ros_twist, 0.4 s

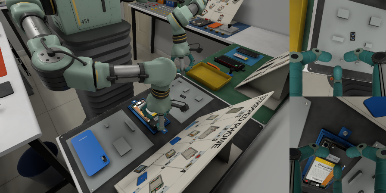R 541 -1 27, 0 0 -100, -1 -100 0, 37, tips 0 -27 133, 23 13 132, -23 13 132. L 438 254 90, 32 3 -95, 65 -74 19, 27, tips 0 21 133, 19 -11 132, -18 -10 133. Base. Camera 793 -271 517, -56 45 -70, 62 78 1

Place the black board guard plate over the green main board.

right_twist: {linear: {x: -0.001, y: -0.001, z: -0.015}, angular: {x: 0.00, y: 0.00, z: 0.02}}
right_gripper: {position: 0.022}
right_thumb: {thumb_x: 0.000, thumb_y: 0.000, thumb_z: 0.000}
right_index: {index_x: 0.000, index_y: 0.000, index_z: 0.000}
right_middle: {middle_x: 0.000, middle_y: 0.000, middle_z: 0.000}
left_twist: {linear: {x: 0.000, y: 0.000, z: 0.000}, angular: {x: 0.00, y: 0.00, z: 0.00}}
left_gripper: {position: 0.027}
left_thumb: {thumb_x: 0.000, thumb_y: 0.000, thumb_z: 0.000}
left_index: {index_x: 0.000, index_y: 0.000, index_z: 0.000}
left_middle: {middle_x: 0.000, middle_y: 0.000, middle_z: 0.000}
cmd_vel: {linear: {x: 0.000, y: 0.000}, angular: {z: 0.000}}
